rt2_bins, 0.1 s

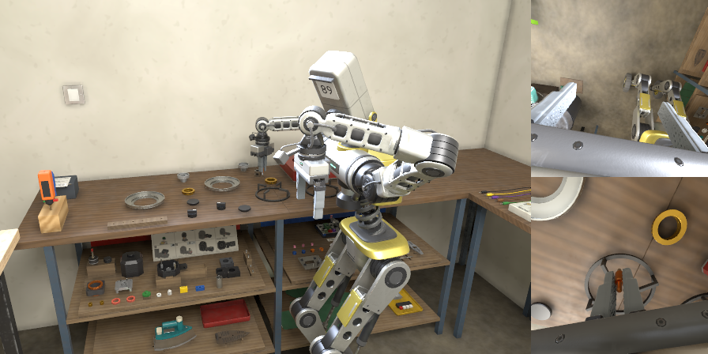R 196 -578 105, -1 0 -100, -83 -55 0, 10. L 321 346 344, 0 0 -100, 0 -100 0, 110. Base. Camera 687 1279 789, -25 -90 -35, -97 26 1

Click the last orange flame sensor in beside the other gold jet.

0 112 119 129 128 128 140 254 128 128 128 128 128 128 0 128 128 128
